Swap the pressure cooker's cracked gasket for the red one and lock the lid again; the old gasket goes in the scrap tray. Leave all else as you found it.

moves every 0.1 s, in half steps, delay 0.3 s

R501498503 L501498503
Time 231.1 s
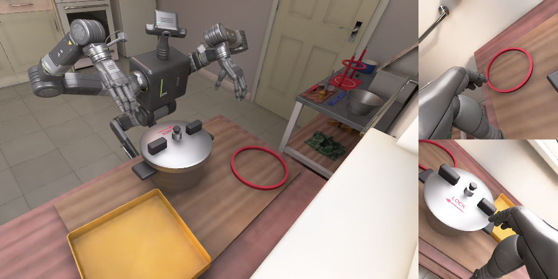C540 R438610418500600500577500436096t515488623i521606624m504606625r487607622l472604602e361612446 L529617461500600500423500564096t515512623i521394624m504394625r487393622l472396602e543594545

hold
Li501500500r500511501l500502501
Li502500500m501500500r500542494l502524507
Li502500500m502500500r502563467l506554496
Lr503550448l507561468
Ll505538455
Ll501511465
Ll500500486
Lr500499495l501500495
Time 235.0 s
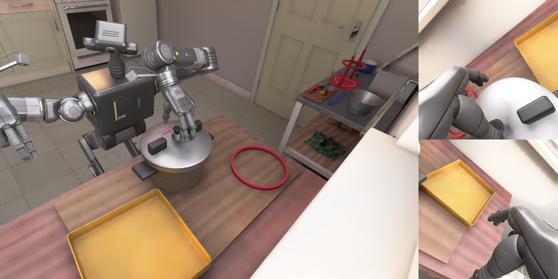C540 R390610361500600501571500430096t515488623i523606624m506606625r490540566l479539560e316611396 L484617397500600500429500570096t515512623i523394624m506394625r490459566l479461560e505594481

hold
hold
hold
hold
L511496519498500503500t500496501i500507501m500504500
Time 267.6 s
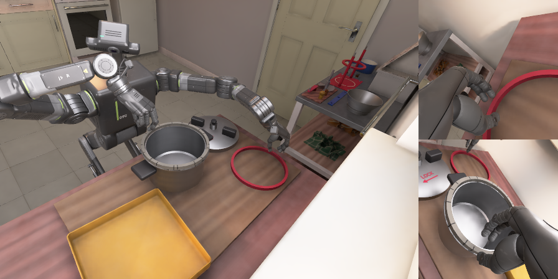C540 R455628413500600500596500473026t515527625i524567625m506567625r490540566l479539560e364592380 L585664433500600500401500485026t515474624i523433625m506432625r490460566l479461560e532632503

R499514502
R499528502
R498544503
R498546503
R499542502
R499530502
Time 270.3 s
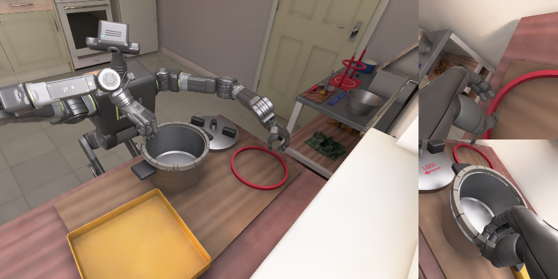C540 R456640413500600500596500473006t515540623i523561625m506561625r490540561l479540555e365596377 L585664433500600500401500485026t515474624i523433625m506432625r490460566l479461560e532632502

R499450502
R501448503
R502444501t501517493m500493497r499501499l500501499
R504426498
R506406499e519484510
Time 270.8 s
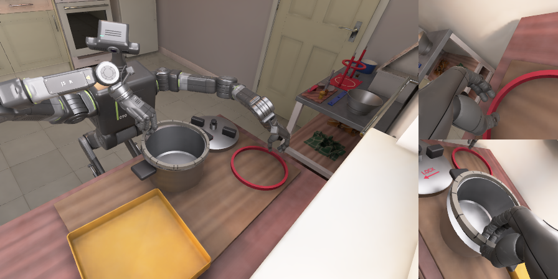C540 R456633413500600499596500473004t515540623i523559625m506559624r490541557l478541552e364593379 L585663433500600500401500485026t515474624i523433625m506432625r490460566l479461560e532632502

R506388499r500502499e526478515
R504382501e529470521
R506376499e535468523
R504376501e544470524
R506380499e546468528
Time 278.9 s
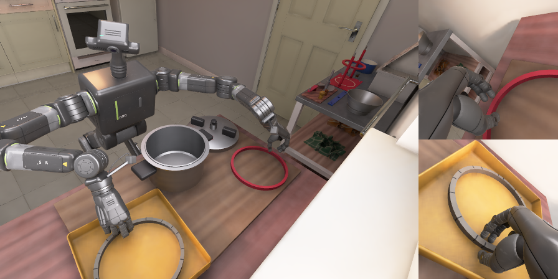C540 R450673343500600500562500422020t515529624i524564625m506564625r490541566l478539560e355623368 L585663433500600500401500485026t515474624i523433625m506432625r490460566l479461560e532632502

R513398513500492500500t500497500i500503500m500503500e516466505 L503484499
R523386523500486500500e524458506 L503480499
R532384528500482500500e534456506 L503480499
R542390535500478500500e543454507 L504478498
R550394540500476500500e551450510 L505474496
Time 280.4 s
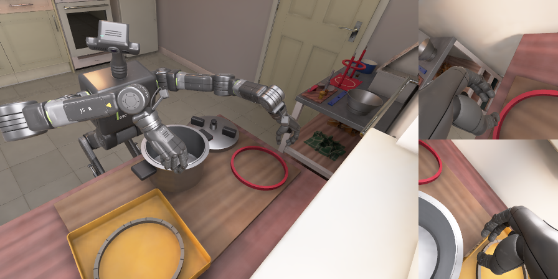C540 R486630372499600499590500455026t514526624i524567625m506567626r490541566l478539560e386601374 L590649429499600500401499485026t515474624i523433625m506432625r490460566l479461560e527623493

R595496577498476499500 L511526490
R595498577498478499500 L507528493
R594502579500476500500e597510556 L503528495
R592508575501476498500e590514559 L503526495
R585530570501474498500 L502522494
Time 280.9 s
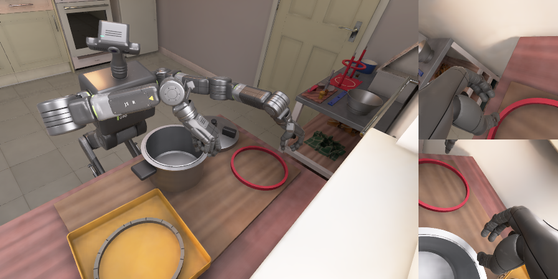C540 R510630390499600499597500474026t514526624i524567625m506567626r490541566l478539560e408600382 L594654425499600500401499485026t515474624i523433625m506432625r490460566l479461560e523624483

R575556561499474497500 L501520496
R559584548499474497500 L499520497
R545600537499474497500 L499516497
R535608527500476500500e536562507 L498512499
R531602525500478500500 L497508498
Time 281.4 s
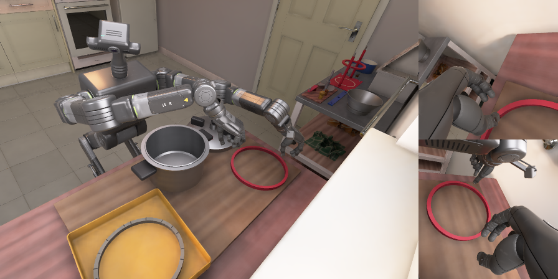C540 R531638407499600500600501495026t514526624i524567625m506567626r490541566l478539560e430605394 L596660423499600500401499485026t515474624i523433625m506432625r490460566l479461560e522626481

R523580520500484500500 L497506501
R515556517501488498500 L497504501
R504526508
R499510504
hold
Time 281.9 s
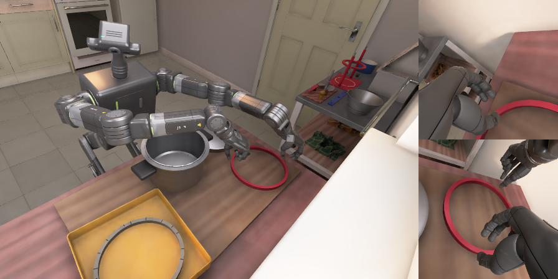C540 R540661414499600500599501513026t514526624i524567625m506567626r490541566l478539560e438619397 L597663422500600500401500485026t515474624i523433625m506432625r490460566l479461560e521628480

hold
hold
hold
R496496499
R494496498 L492498504
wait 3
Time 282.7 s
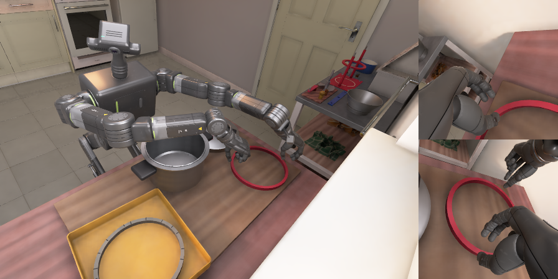C540 R540664415500600500599500514026t514526624i524567625m506567626r490541566l478539560e439622397 L597664422500600500401500485026t515474624i523433625m506432625r490460566l479461560e521629479

L494496501
hold
R496504499 L494504501
R496518499 L494518501
R496534499 L494532501
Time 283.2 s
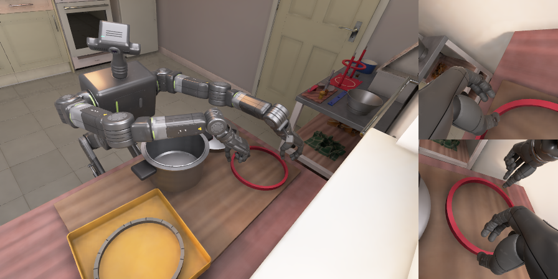C540 R540664414500600500599500514026t514526624i524567625m506567626r490541566l478539560e439622397 L596664423500600500401500485026t515474624i523433625m506432625r490460566l479461560e522629481

R496544499 L494540501
R497542498 L494538501
R496532499 L494532501e503514507
R496520499 L494520501
R496508499
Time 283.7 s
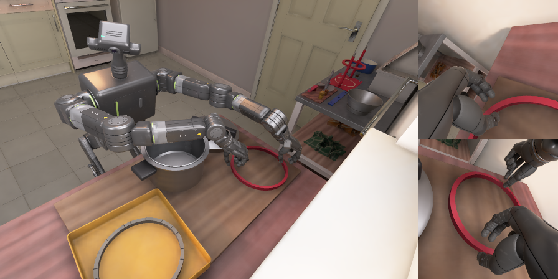C540 R540670414500600500599500514026t514526624i524567625m506567626r490541566l478539560e439625395 L596670423500600500401500485026t515474624i523433625m506432625r490460566l479461560e523632482

hold
R497498501
Rt501506500i500495500m500495500 Lt500495500i500504500m500504500
hold
Ri500494500m500495500 Lt500495500i500504500m500504500
Rt500505500i500494500m500494500 Lt500495500i500504500m500504500
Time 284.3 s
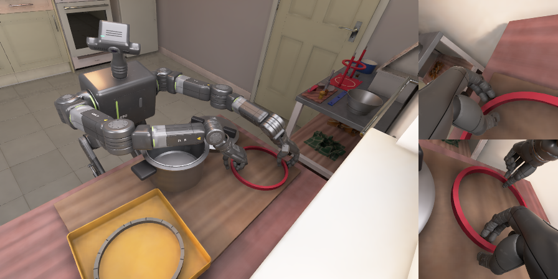C540 R540674414500600500599500514026t515526624i524567625m506567625r490541566l478539560e439627395 L596674423500600500401500485026t515474624i523433625m506432625r490460566l479461560e524634484

Ri500494500m500495500 Li500504500m500504500
Rt500505500i499494500m500494500 Lt500495500i500504500m500504500
Rt500505500i499493500m500494500 Lt500494499i500505500m500504500
Rt500502499i499497499m500498499 Lt500494499i500505500m500504500
Rt501508497i499496498m500496497r500500498l500500499 Lt500495500i500499500m500504500
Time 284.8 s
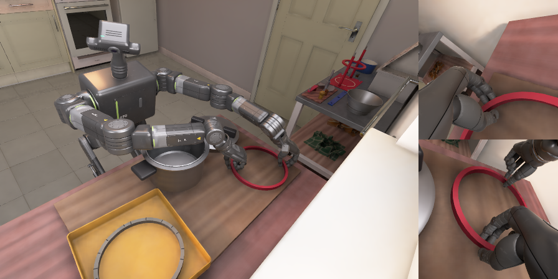C540 R540674414500600500599500514010t515534625i524559626m506559626r490541566l478539560e439627395 L596674422500600500401500485014t515468625i523439625m506439625r490460566l479461560e524634484

Rt501514495i499494497m500495496r500500497l501500497 Lt500501500i500499500m500504500
Rt501515495i499493497m500494497 Lt500496498i500504499m500501499r500500499
Rt501515495i498492497m500493497r500500497l501501497 Lt501490496i499507498m500504497r500500497l500500498
Rr500500497l501501497 Lt501485495i499509498m500505497l501500497
Rm499493497r500500497 Li498508497m500506497r500500497
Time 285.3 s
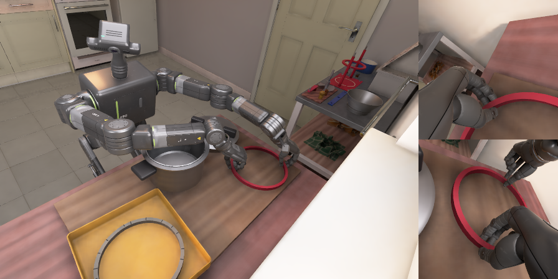C540 R540674414500600500599500514006t515535624i524556626m506557625r490541565l479539558e439627395 L596674423500600500401500485007t515464625i524441626m506443626r490460566l479461560e524634484

Rr500500497l500500498 Lr500500497l501499497
Lr500500497
R496488499i499492497r500501497l500500498 L494488501r500500497l500500498
R496468499 L494468501t502487496r500500497l500500498
R493440503 L491438503
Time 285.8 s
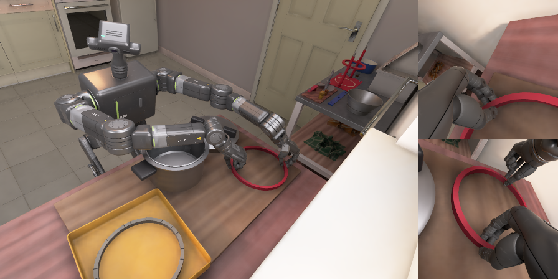C540 R540674414500600500599500514006t515536624i523556626m506557625r490540560l479540554e439627395 L596674423500600500401500485004t515463624i524444626m507443625r490460562l479461556e524634484

R483412508r500501498l500501499 L483412508r500499497l500499498
R472396513 L472394513
R464386515 L465386517
R459386519r499501499l500501499 L459386519r500499499l500499499
R459388519e478440507 L458388520e495470504
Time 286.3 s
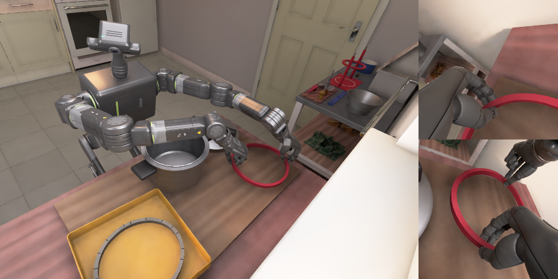C540 R539665414500600500599500514006t515536624i524556626m506557625r490541557l479540552e438623395 L595665423500600500401500485004t515463624i523444625m507443625r490460558l479460553e524630484

R453394517e473440504 L451392516500502500500e491444511
R441398517500504500500 L442400508500506500500r499499499e488440514
R422414513500510500500 L425412494500510500500e487444513
R400446511500520500500 L403446472500518500500e495480504
R401474502500522500500 L399472460500522500500e499494502
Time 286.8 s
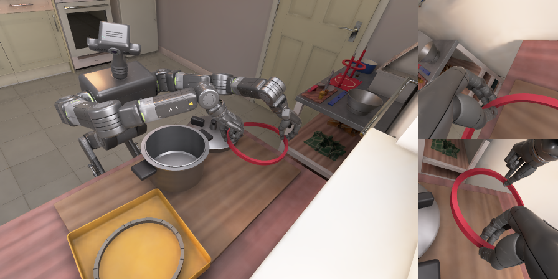C540 R530639418500600500599500514006t515536624i524556626m506557625r490543556l478542551e432609395 L586639426500600499401500486004t515463624i523444625m507443625r490459557l478458551e524619488

R416490497500520500500 L417490462502520501500e498500496
R433498499501516503500 L434498469502516501500e496502495
R441500502501514503500 L441500473499514502500e498504489
R444498502499514502500 L441500473499514502500e496502492
R442498500500514500500 L439498472500516500500
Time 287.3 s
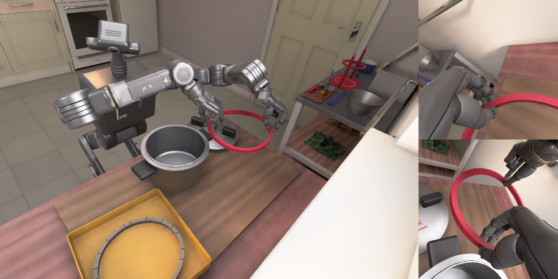C540 R510627420501600500600499501006t515536624i524556626m506557625r490543556l478542551e416598387 L566627421501600500400501499004t515463624i523444625m507443625r490458556l478458551e523612490

R441498499500514500500 L438496471500516500500
R440500501500514500500 L435498472500516500500
R442498500500514500500 L437498473500514500500
R445498500500514500500 L439498472500514500500
R445498500500514500500 L439498472499514502500
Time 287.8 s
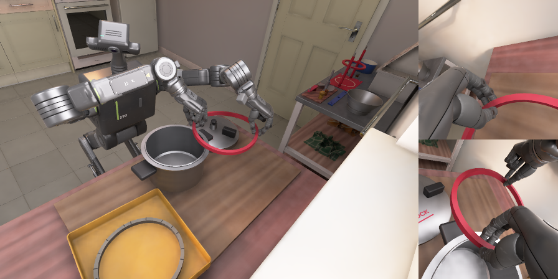C540 R497627420500600500599500489006t515536624i524556626m506557625r490543556l478542551e405595383 L553627414500600500401500512004t515463624i523444625m507443625r490458556l478458551e522612489

R444498502499514502500 L438498474499514502500
R446498503501514503500 L438498474500514500500e484488485
R444498502502514501500 L437498473500514500500e482478488
R445498500500514500500 L438498474500514500500e482480488
R445502500500514500500 L435500474500516500500e481482485
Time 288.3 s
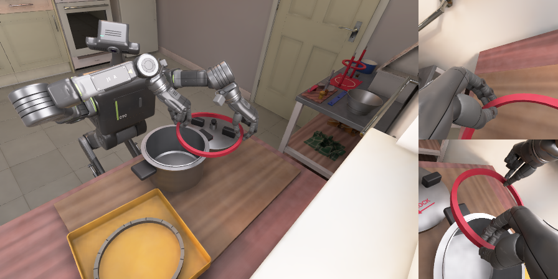C540 R483627419501600499597499477006t515536624i524556626m506557625r490543556l478542551e394593381 L538627407500600499403500523004t515463624i523444625m507443625r490458556l478458551e520612484

R440500501499518502500 L427500469500518500500e476480482
R426498499500522500500e443490503 L410496462500520500500e468478472
R422496502500522500500 L404496464500520500500
R435498500500516500500 L419496471500518500500
R461498501499510502500 L452498483499512502500
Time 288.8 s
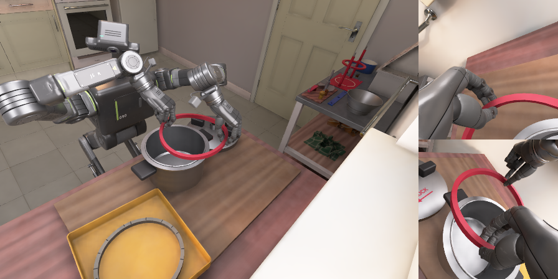C540 R470628419500600500594500465006t515536624i524556626m506557625r490543556l478542551e384591380 L523628399500600500406500535004t515463624i523444625m507443625r490458556l478458551e515608481

hold
R499498502 L500500500
R502498504 L502498504
hold
hold
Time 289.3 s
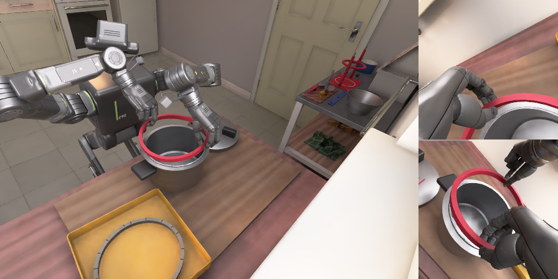C540 R457628418500600500589500454006t515536624i524556626m506557625r490543556l478542551e375590380 L507628392500600500411500547004t515463624i523444625m507443625r490458556l478458551e510606475

hold
R501498506 L502498504
R503498507t503514495 L505498503
hold
L502496504
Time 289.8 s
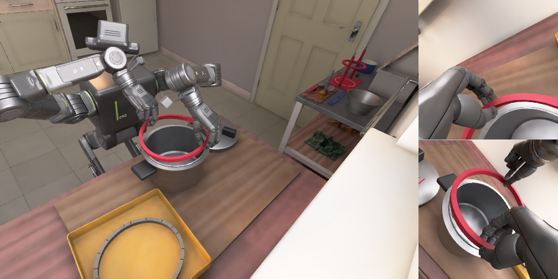C540 R457628418500600500589500454006t515536624i524556626m506557625r490543556l478542551e375590380 L507628392499600499411500547004t515463624i523444625m507443625r490458556l478458551e510606475

hold
hold
R503510502 L497510505e501492506
R507522500 L495522508e507494512
R507536500 L495536508e511502512
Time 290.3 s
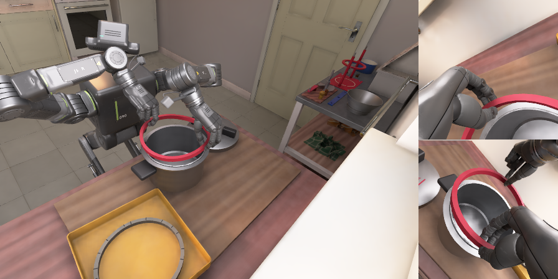C540 R458628419500600500589500454005t516536624i524556626m506557625r490543556l478542551e375590380 L508628393499600499411500546004t515463624i523444625m507443625r490458556l478458551e510606475

R506540502 L495538508
R503534502 L497536505
R501526503t501511497i499494498m500495498 L498526503t502490496i499505498m499504498r500499500
R499514502t500504499i500498499m500498499 L498514503t501497499i500502499m500501499
Rt500499500i500501500m500501500 Lt500501500i500499500m500499500r500501500
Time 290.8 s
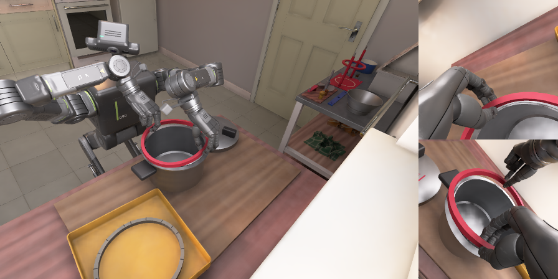C540 R459635418500600500589500454005t516536624i524556626m506556625r490543556l478542551e376592379 L507635394500600499411500547004t515463624i523444625m507443625r490458556l478458551e512606477

Rt500499500i500501500 Lt500501500i500499500r500501500
Rt500498500i500502500m500502500 Lt500502500i500498500m500498500
Rt500498500i500502500m500503500 Lt500502500i500498500m500498500
Rt500495500i500507500m500506500r500499501l500499501 Lt500505500i500494500m500494500r500500501l500501501
Rt500495500i499507500m500506500r500497503 Lt500506500i500494500r500501502l500502504
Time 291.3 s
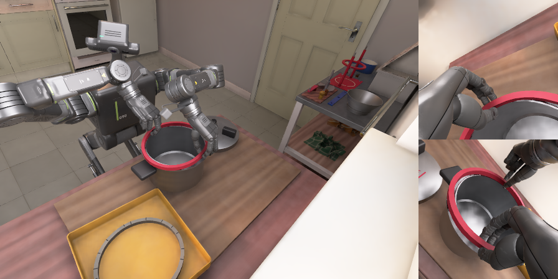C540 R459638418500600500589500454009t516534624i525558626m506558626r490543556l478542551e377593378 L507638394500600499411500546008t515465624i524442626m507442625r490458556l478458551e513608478

Rt500497500r500498506l501498505 Lr500501506l500501503
Rr500499504l501499504 Lr500501504l501502503
Rr500500503l501498504 L501498503r500500503l501501504
R493498507r500500502l501499503 L507498500r500500502l501501504
R485498512r500500502 L515498495r500500502l500499503
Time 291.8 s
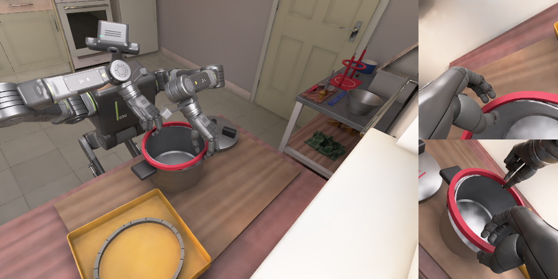C540 R459638418500600500589500454021t515529624i524565626m506565626r490540560l478540554e377593378 L507638394499600499411500546021t515471624i524435625m507436625r490460560l478460555e513608478

R478498515r500500502l500500502 L519498493r500500502l500500502
R480496513r500500502 L516496494r500500502
R488484507r500500502l500500501e488490507 L508484498r500500502
R501468503r500500502l500500501 L498468503r500500502
R512448496 L487448508m500499501
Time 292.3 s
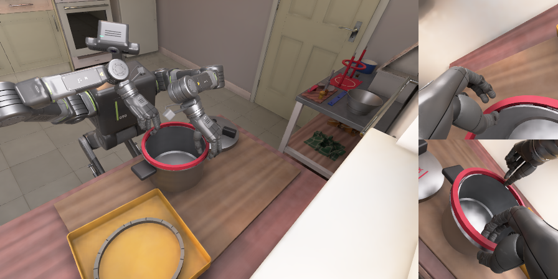C540 R456638420500600499589500454022t515529624i524566626m506565626r490540564l479539558e376593378 L509638392499600499411500546021t515472624i524435625m507436625r490460564l478461559e513609477

R518442495 L480440513
R519446493 L482446512
R515460495 L485460512
R509478497 L491478506
L497488505
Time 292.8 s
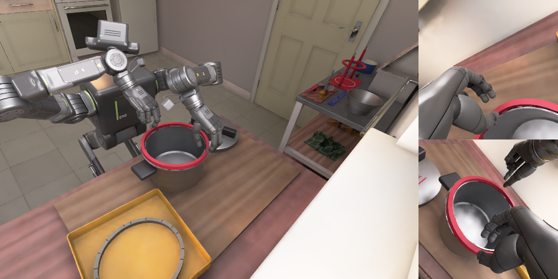C540 R458628419500600500589500454022t515529624i524566626m506565626r490540566l478539559e375590380 L508628393499600499411500546022t515472624i524435625m507435626r490460566l478461560e510605477

hold
hold
hold
Rt500495500i500505500m500505500 L504502512500506500500t500505500i500494500m500495500
Rt500489500i500510500m500511500 L511506524500514500500t500511500i500489500m500489500
Rt500489500i500511500m500511500 L520512539500524500500t500511500i500489500m500489500e545512548
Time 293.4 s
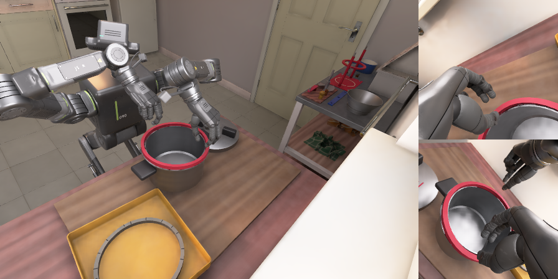C540 R459625418500600500589500454022t515529624i524566626m506565626r490540566l478539559e376589381 L506624394499600499411500547022t515472624i524435625m507434626r490460566l478461560e509602477

L525516550500532500500e553516561
L528520556500538500500
R501496506 L528520559500540500500
R506498513500494500500t500499500 L528520559500542500500
R513500523500486500500 L528520559500542500500
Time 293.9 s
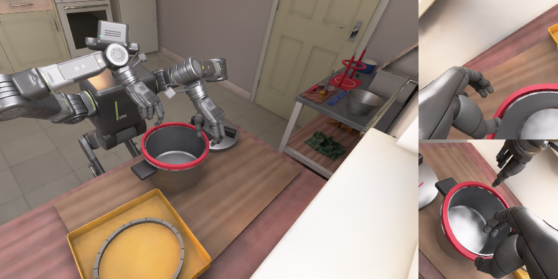C540 R459625418500600500589500454045t515517624i524577626m506577626r490540566l478539559e376589381 L510627401500600500421500561045t515483624i524423626m507423626r490460566l478461560e516604485

R524504537500476500500 L529520557500540500500
R533504548500468500500e537498503 L529520557500540500500
R538506556500462500500e543500504 L528520559500540500500
R540504560500460500500 L528520559500540500500
R538506559500460500500 L528522559502540501500
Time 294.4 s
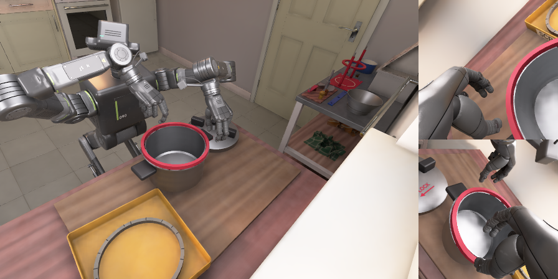C540 R463625423500600499593500463046t515516624i524578626m506577626r490540566l478539559e379589381 L517633415500600500445500584046t515484624i524423626m507423626r490460566l478461560e528613503

R538506559501460498500 L528518556502540501500
R538508559501460498500 L528520556500542500500e510532564
R538506559501460498500 L528520556500542500500
R538504559500460500500 L526520558500540500500
R538506559500460500500 L528520559500540500500
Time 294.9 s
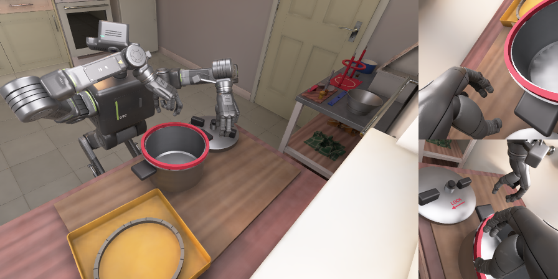C540 R472627437500600499600500496046t515516624i524578626m506577626r490540566l478539559e391590382 L524638429500600500476500597046t515484624i524423626m507423626r490460566l478461560e534623519

R539508557500460500500e561516516 L528520556500540500500
R538510556501460498500 L528520556500540500500
R535514556501460498500 L526520555502542501500
R534518554501460498500 L526518555500542500500
R532522550500460500500 L525518553500540500500
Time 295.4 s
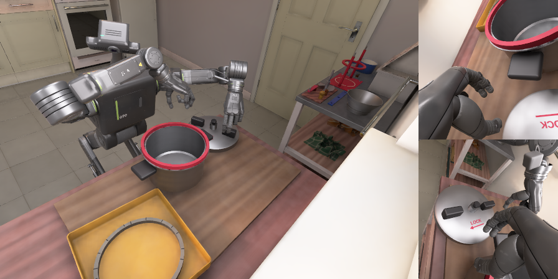C540 R482629451500600499596501529046t515516624i524578626m506577626r490540566l478539559e406593385 L531643442500600500510500599046t515484624i524423626m507423626r490460566l478461560e535631533

R530528549500460500500 L524518551501536498500
R529534547500460500500 L517514540501528498500
R530540546501460498500e558542521 L510508528500520500500e497502515
R529542543503462499500 L504502512500510500500
R526544544503462499500
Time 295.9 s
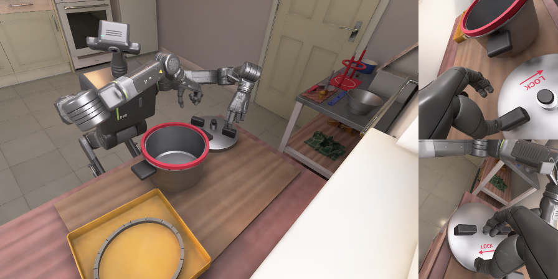C540 R491635464500600499581501559046t515516624i524578626m506577626r490540566l478539559e421601389 L538649455500600500541500591046t515484624i524423626m507423626r490460566l478461560e534636541

R525544543500462500500e550540530 L497498501
R524540540500464500500e542522535
R519530529500472500500e528508530
R512520522501480498500e519504522
R503508509e510502511
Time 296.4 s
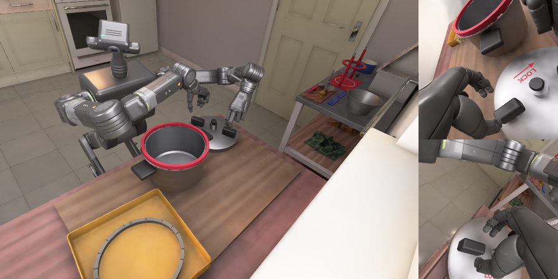C540 R498645475500600500557500582046t515516624i524578626m506577626r490540566l478539559e434611396 L539650458500600500547500588046t515484624i524423626m507423626r490460566l478461560e534637543

R498504503e506502506
Re502502501
hold
hold
hold
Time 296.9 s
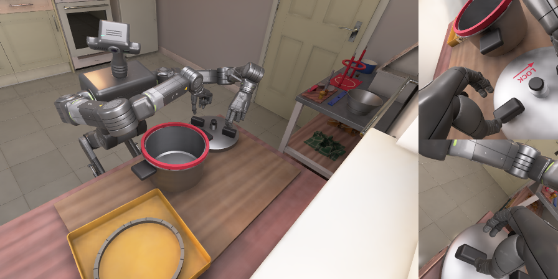C540 R501650478500600500547500588046t515516624i524578626m506577626r490540566l478539559e438613400 L539650458500600500547500588046t515484624i524423626m507423626r490460566l478461560e534637543

hold
R495496497 L495498497
hold
hold
R498498499
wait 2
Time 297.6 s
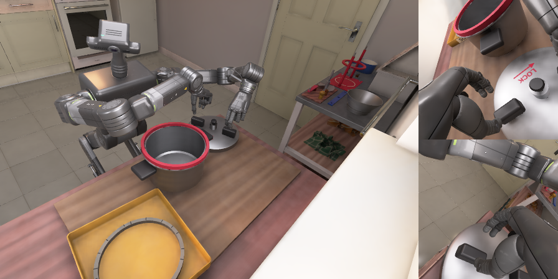C540 R501649478500600500547500588046t515516624i524578626m506577626r490540566l478539559e438612400 L539650458500600500547500588046t515484624i524423626m507423626r490460566l478461560e534636543

R494516498500496500500e502500501 L499516502500498500500
R493536496500494500500e498502496 L499536504500494500500
R493556493500492500500e501518491 L500554507500492500500
R494560494500490500500t500503500i500496500m500497500e504528491 L500558507500490500500t500497500i500503500m500504499
R494558494500490500500t500505500i500494500m500494500e507538490 L498556506500492500500t500494500i500505500m500506499
